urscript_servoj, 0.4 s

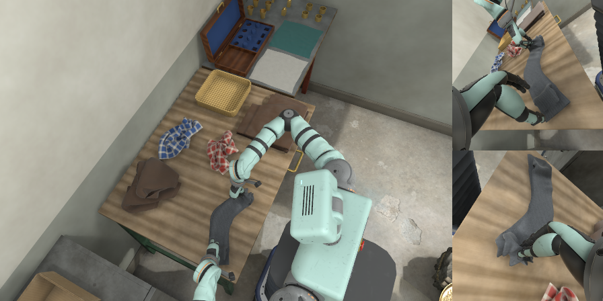R joints 80 56 -70 118 108 -92 38, 417 -127 851, -18 -43 -88, 33 82 -47, 0, tips 13 32 106, 18 43 106, 5 44 106. L joints 59 83 -52 137 94 -57 24, 390 161 892, 0 0 -100, -47 88 0, 58, tips 13 -4 105, 17 -75 106, 4 -75 105. Torso joints 187. Base. Camera 175 356 2148, 27 -43 -86, -89 -45 -5
servoj([1.3950, 0.9858, -1.2244, 2.0556, 1.8838, -1.6114, 0.6613]) # right
rq_move(255) # right
set_thumb([0.013, 0.032, 0.106]) # right
set_index([0.018, 0.043, 0.106]) # right
set_middle([0.005, 0.044, 0.106]) # right
servoj([1.0325, 1.4404, -0.9074, 2.3946, 1.6439, -0.9937, 0.4185]) # left
rq_move(71) # left
set_thumb([0.013, -0.004, 0.105]) # left
set_index([0.017, -0.075, 0.106]) # left
set_middle([0.004, -0.075, 0.105]) # left
set_torso([0.187])
set_base([0.000, 0.000, 0.0000])

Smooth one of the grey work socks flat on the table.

servoj([1.5200, 0.8596, -1.3381, 1.9333, 2.0060, -1.7536, 0.7541]) # right
set_thumb([0.018, 0.073, 0.085]) # right
set_index([0.015, 0.018, 0.092]) # right
set_middle([0.004, 0.030, 0.098]) # right
rq_move(72) # left
set_index([0.018, -0.074, 0.106]) # left
